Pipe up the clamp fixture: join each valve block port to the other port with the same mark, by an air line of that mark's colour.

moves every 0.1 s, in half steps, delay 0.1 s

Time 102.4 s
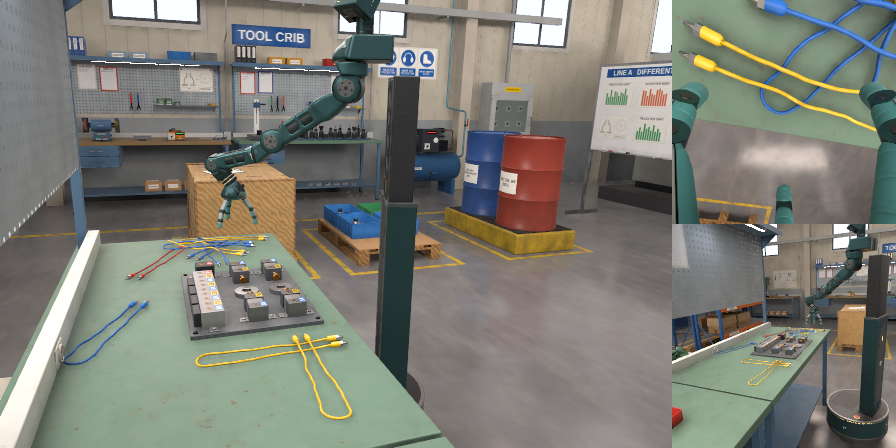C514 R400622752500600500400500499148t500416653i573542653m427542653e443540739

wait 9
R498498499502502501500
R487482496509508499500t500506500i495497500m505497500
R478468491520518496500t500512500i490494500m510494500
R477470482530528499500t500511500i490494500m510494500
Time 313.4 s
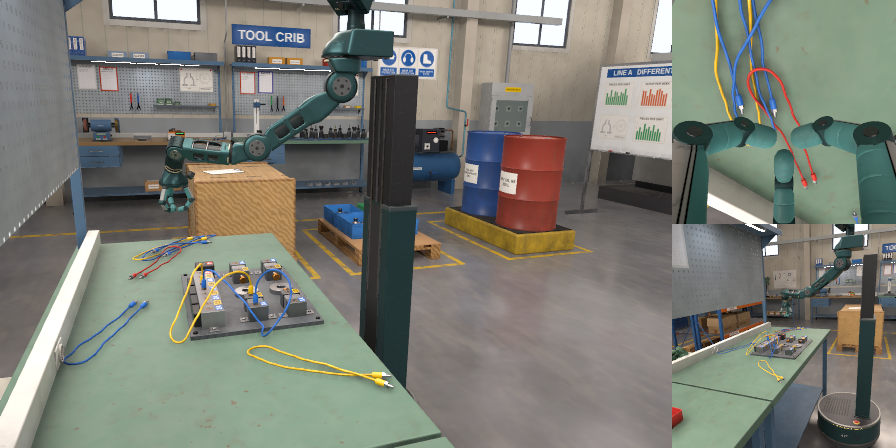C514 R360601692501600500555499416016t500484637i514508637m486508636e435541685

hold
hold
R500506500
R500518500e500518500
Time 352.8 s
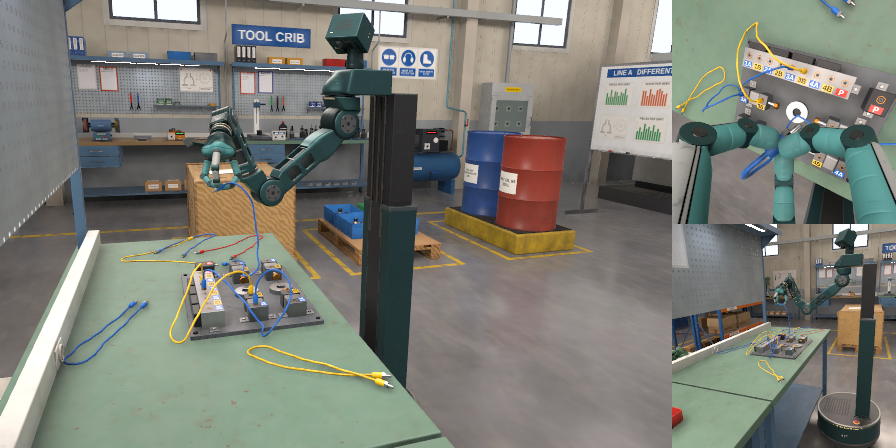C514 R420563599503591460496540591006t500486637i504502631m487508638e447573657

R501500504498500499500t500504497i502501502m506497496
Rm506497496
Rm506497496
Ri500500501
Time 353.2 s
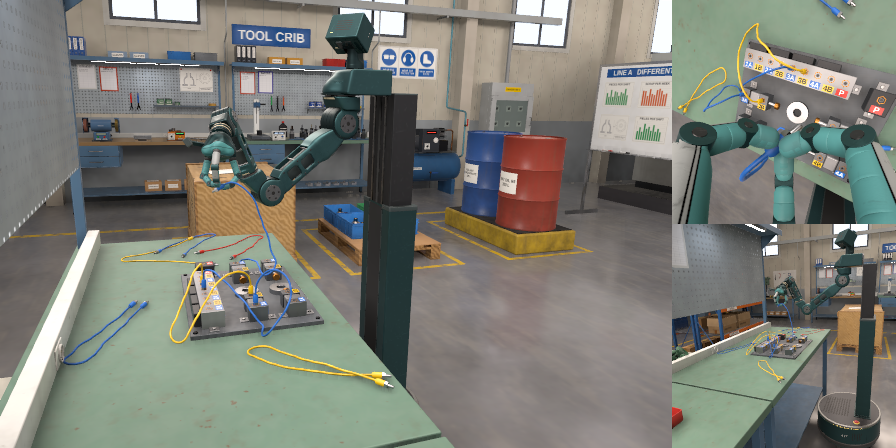C514 R420562599504591459496541591006t500486637i504503631m487508638e447574657

hold
Rm507497495
Rm507497495
Rm507497495
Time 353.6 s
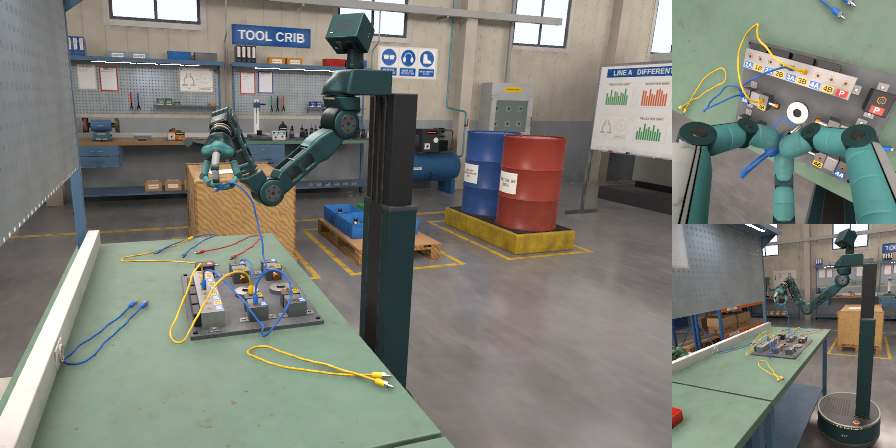C514 R420562599503591459496541591006t500486637i504502631m487508638e447574657

Rm507497495
Rm507498495
Rm507498495
Rm506498495
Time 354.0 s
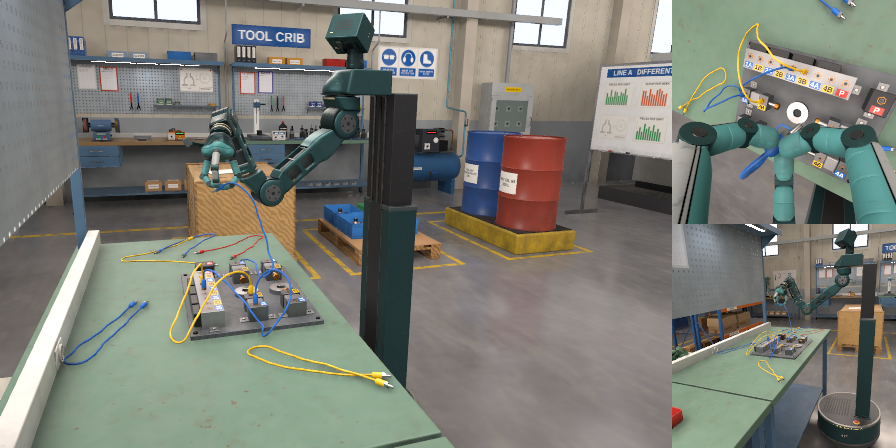C514 R420563599503591459496541591006t500486637i504502631m487508638e447574657

Rm506498495
Rm506498496
Rm507498496
Rm507498496
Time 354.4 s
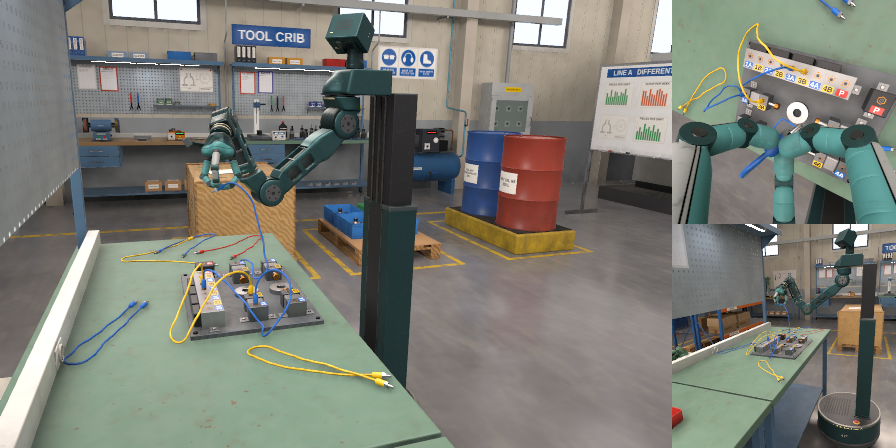C514 R420563599503591459496541591006t500486637i504502631m487508637e447574657

Ri500500501m507498496
Rm507498496
Rm507498496
Rm507498495
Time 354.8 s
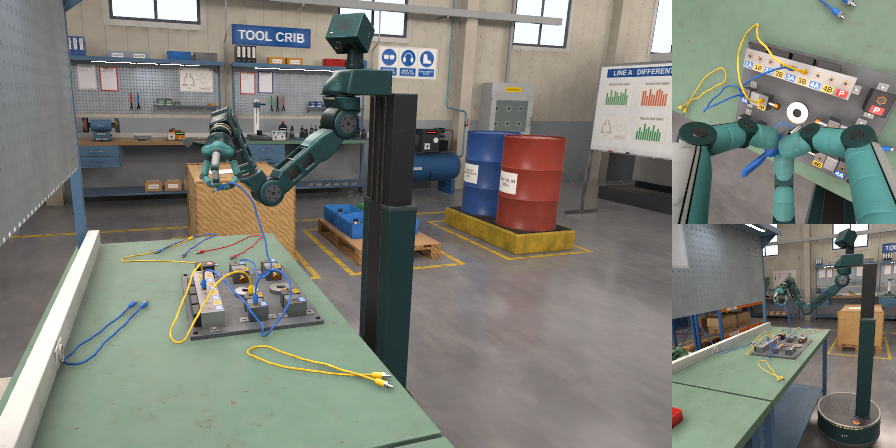C514 R420563599503591459496541591006t500486637i504502631m487508638e447574657

Rm506498495
Rm506498496
Rm506498496
Rm506498496
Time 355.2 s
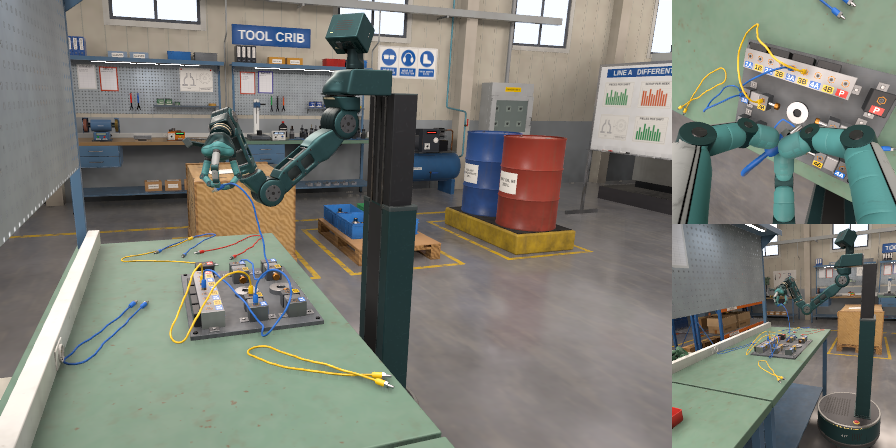C514 R420563599503591459496541591006t500486637i503502631m487508637e447574657

Rm506498496
Rm506498496
Rm506498496
R499502502m506498496
R503508518501500496500m506498496
R506518538503502492500m506498496
R509532562504502487500m506498496
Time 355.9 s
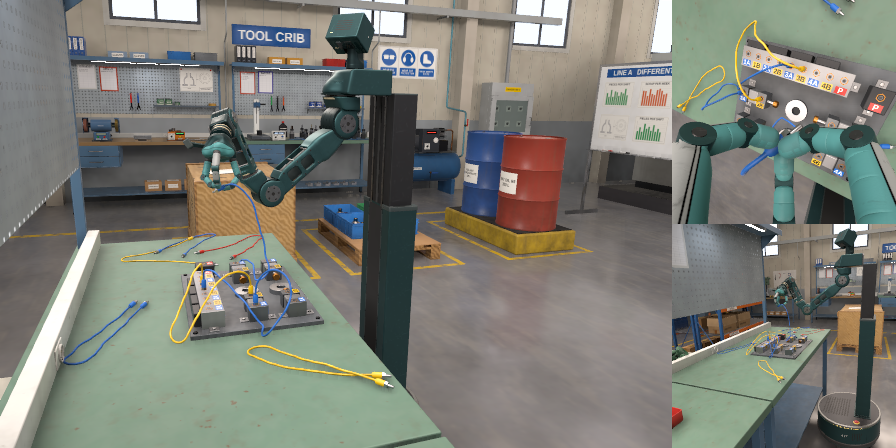C514 R421564602505591459497541591006t500486637i503502631m487508638e447574658

R510544579505502485500m506498496
R507550587506502483500m506498496
R503550585505502485500m507498495
R498552583505504485500m506498496
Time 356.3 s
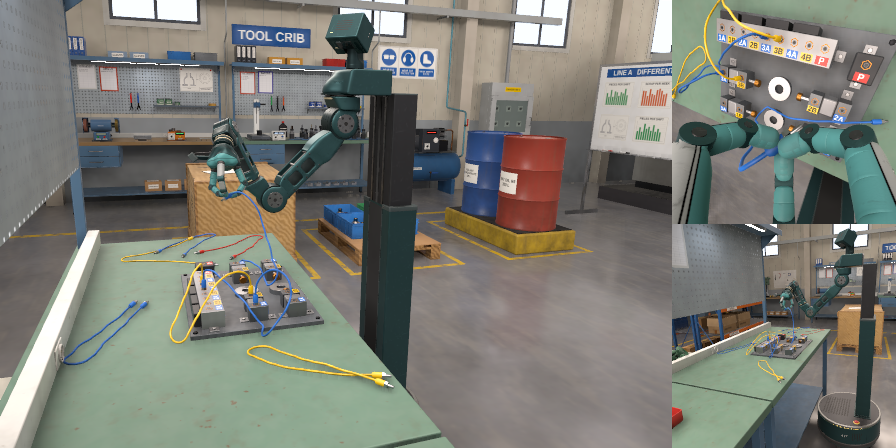C514 R422574619515591462503538593005t500486637i503502631m487508638e448581669

R493556580505504485500m506498496
R487560578506502487500m506498496
R483562572504504487500m506498496
R476568561505506485500i501500502m506498496
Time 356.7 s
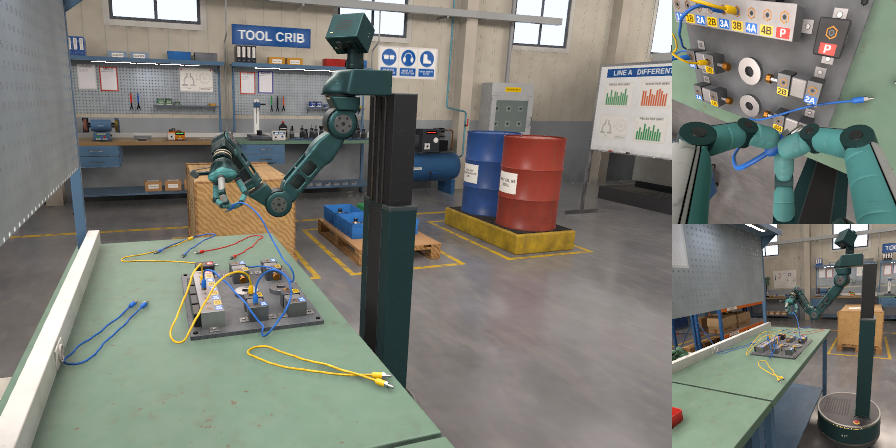C514 R420586637523591465509534594005t500486637i503502631m487508638e452588681

R474568548504504487500m506498496
R483546526503502492500i501500501m507498495
Rt500505497i500500501m508497495
R500500500t500504497i501500501m507498495
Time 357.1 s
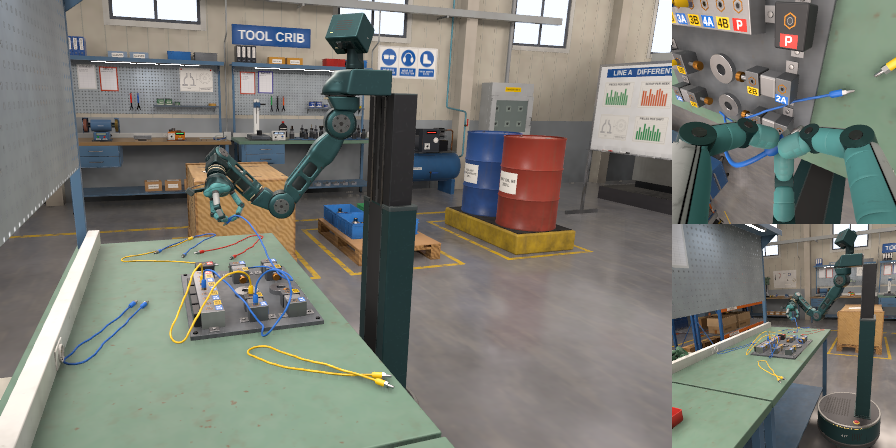C514 R416598645529589466514531594005t500486637i503502631m487508638e455590687

Ri501500502m506498496
Ri502501502m506498496
Rm506498496
Rm506498496
Ri501500502m506498497
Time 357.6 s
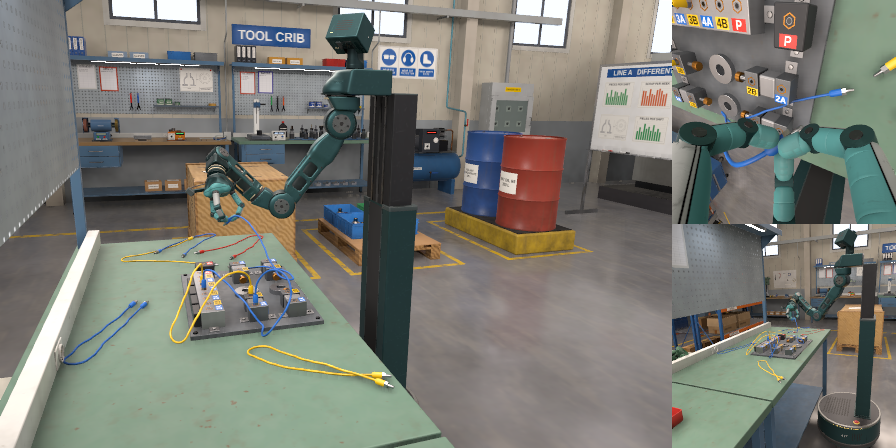C514 R416598645529590466514531594006t500486637i504502631m487508638e455590687

Rm506498496
Rm506498496
Rm506498496
Rt500504498m506498496
Rm506498496
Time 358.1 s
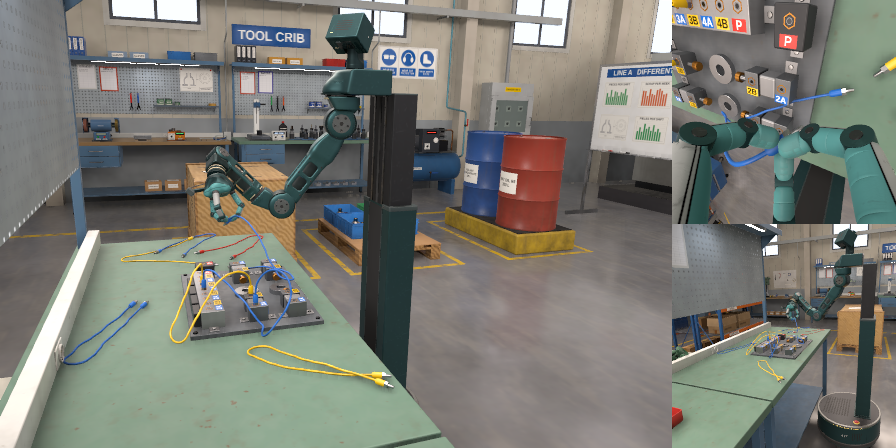C514 R416598645529590466514531594006t500486637i504502631m487508638e455590687

Rm506498496
Rt500503497m506499496
Ri502501502m505499497
Rt500503498m505499497
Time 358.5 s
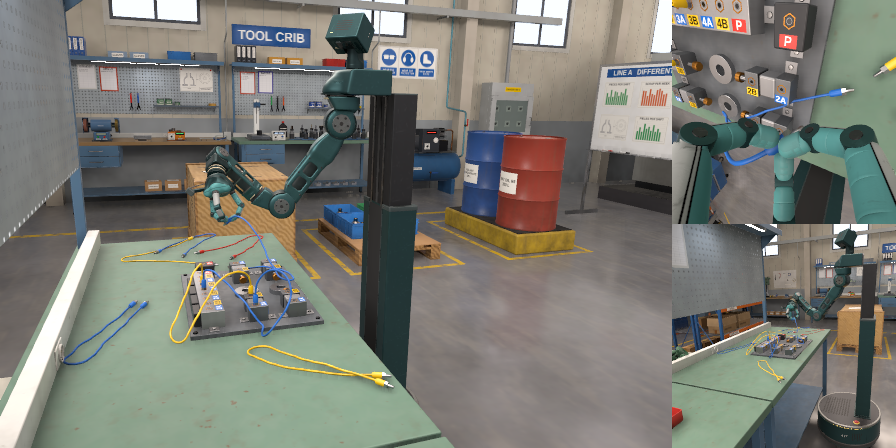C514 R416598645529590466514531594006t500486638i504502631m487508638e455590687

Rm505499497
Rt500503498m505499497
Ri501500501m505499496
Ri501500501m505499496
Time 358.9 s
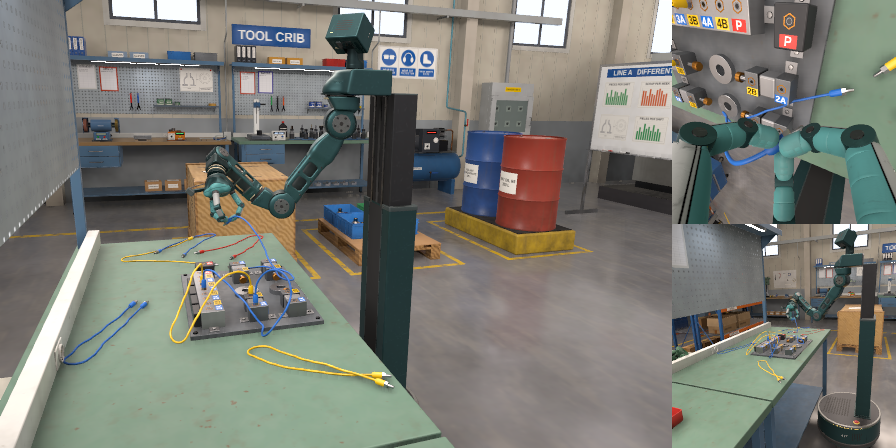C514 R416598645529590466514531594006t500486638i504502632m487508638e455590687

Ri501500501m505499497
Ri501500501m505499497
Rt500504497i500499501m506499497
Rm506499496
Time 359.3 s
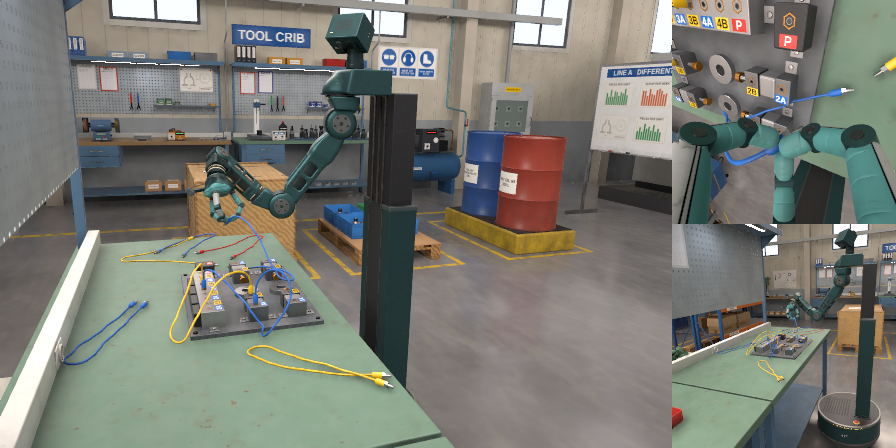C514 R416598645529590466514531594006t500486638i504502631m487508638e455590687

R499500504m506499496
R488506517501502498500m506499496
R475512536501504498500i501500501m506499496
R460520558501506498500m506499497
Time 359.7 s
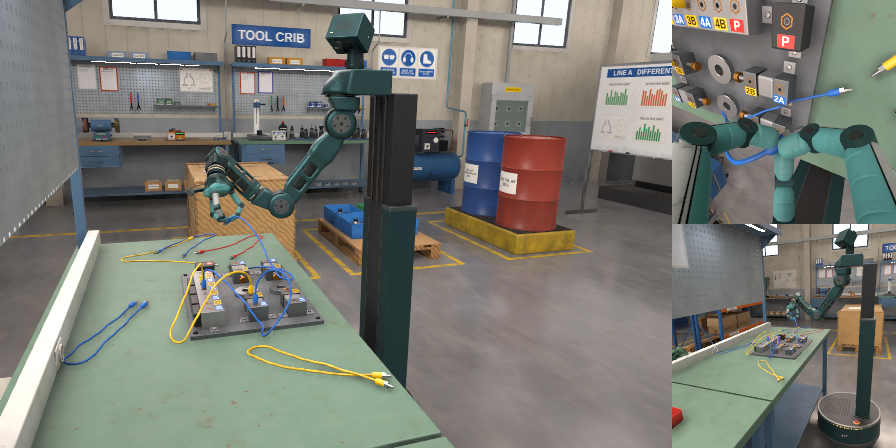C514 R415598647529589466515531594006t500486638i503502631m487508638e454590688

R445524572503508499500m505499497
R432526572503508499500m505499497
R431524562501508498500i501500501m506499497
R456514536i501500501m506499496
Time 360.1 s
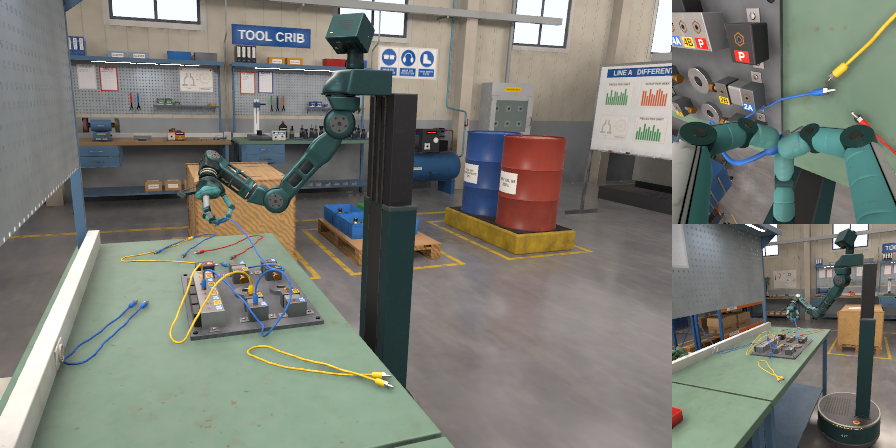C514 R403603661529589466520529593006t500486638i504502631m487508638e449586694

R485504512502502501500i500499501m507498496
Ri501500501m506499496
Ri501500501m505499497
Ri502500501m505499497
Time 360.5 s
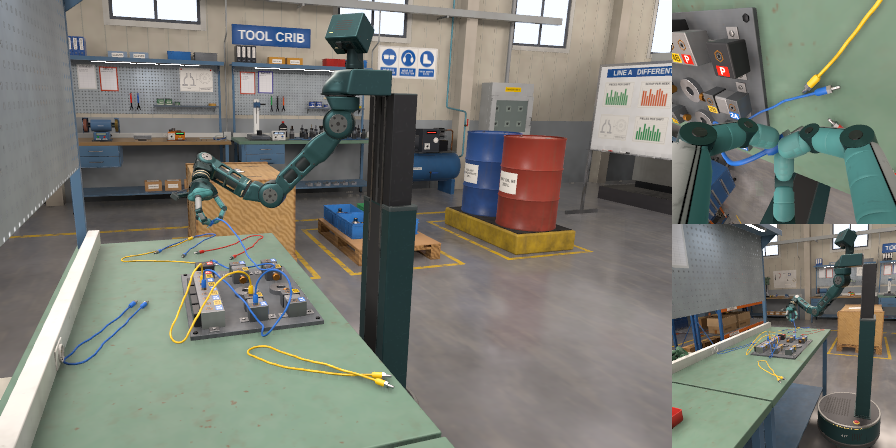C514 R398605665529589465523529593006t500486638i503502631m487508638e446583697

Ri501500501m505499497
Ri501500501m505499497
R500498487i501500501m505499497
R503496465i501500501m506499497
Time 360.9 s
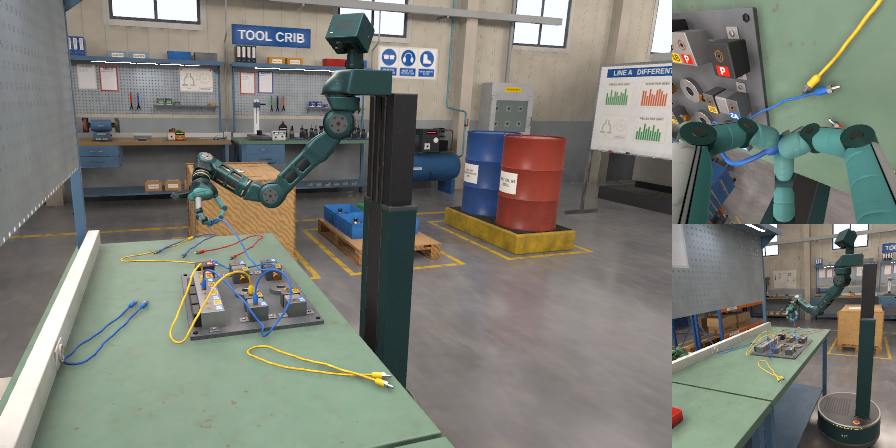C514 R398605665529589465523529593006t500486638i504502631m487508638e446583697

R505492441499502497500i501500501m506499497
R507490416498504493500i501500501m506499497
R507488401498504493500i501500501m505499497
R508488399497504495500i501500501m505499497
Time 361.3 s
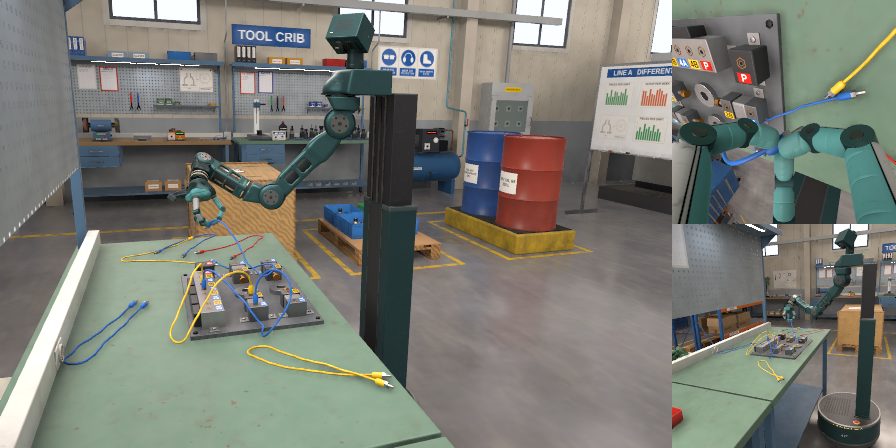C514 R399603653530588464525529592006t500486638i504502631m487508638e446584691

R510488398i501500501m505499497
R514488399499502496500i501500501m505499497
R516488400497504495500i501500501m505499497
R516492400497504497500i501500501m505499497
